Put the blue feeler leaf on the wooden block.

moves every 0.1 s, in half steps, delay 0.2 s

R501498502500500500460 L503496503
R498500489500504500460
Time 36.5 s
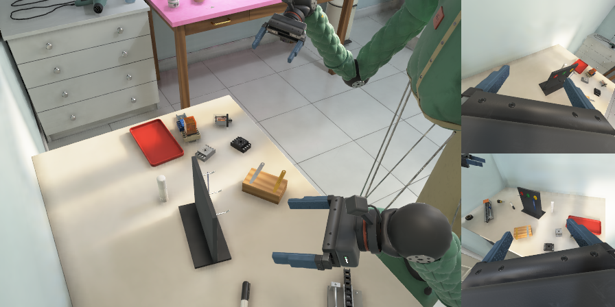C544 R533652519452538421413491549110e634722606 L526643354412539528531500595110e651716366

R494506472500508498460
R490512448501514494460
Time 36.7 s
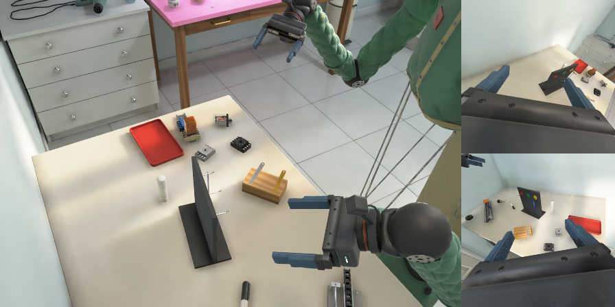C544 R532652518451538422414491550082e634722605 L526643354412539528531500595110e651716366

R482518428502520492466e474520420
R478522411504524493500e473522397
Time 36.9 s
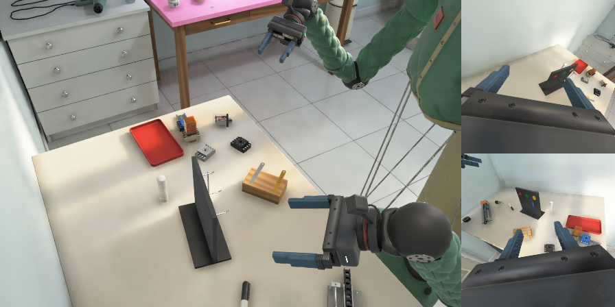C544 R531653513448540424416493553043e632723600 L526642354412539528531500595110e651716366

R476526402504526491500e474522383
R474526401504528491500e477518379
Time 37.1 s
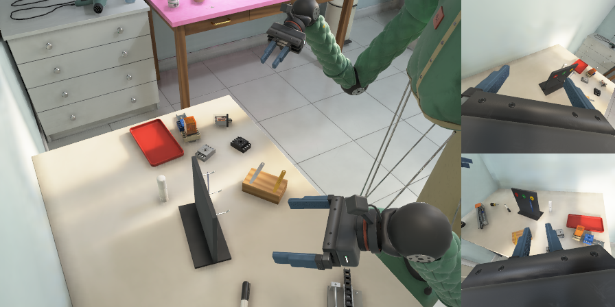C544 R528656504443542429420494560030e630726590 L526643354412539528531500595110e651716366

R472528401502530490500e482514377
R479520423502524492500e487508400
